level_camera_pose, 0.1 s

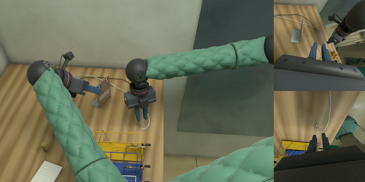R 24 830 647, 8 98 -20, 94 0 35, 18. L -146 701 669, 66 67 33, 67 -34 -66, 16. Camera 891, 0 73 69, 100 -1 0
R506708412508598480594500535018 L463675417566567533567466434016

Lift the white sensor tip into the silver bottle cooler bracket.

R505713411507598480594500535018 L464675417566567534568467434016
